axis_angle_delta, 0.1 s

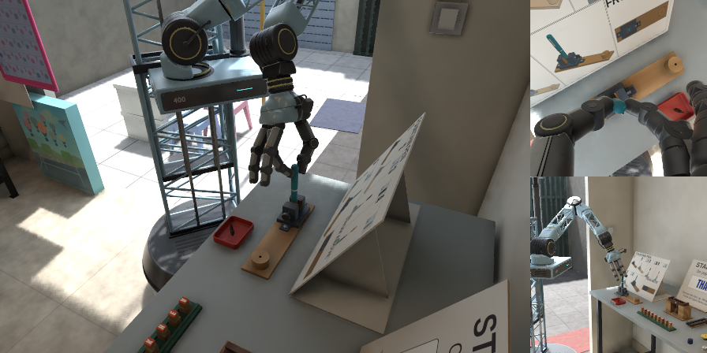R 577 135 157, 43 1 -90, 14 -99 6, 10, tips 0 -17 175, 30 96 176, 0 16 178, -30 94 176. Camera 1247 -182 638, -77 28 -57, 36 93 -2

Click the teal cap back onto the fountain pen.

position: 0.0 0.0 0.1; rotation: 0.74 -0.34 0.58 0.2; gripper: 1.1; thumb: 0.0 -0.1 0.0; index: 0.0 0.0 -0.1; middle: 0.0 0.1 0.0; ring: 0.0 0.0 0.0
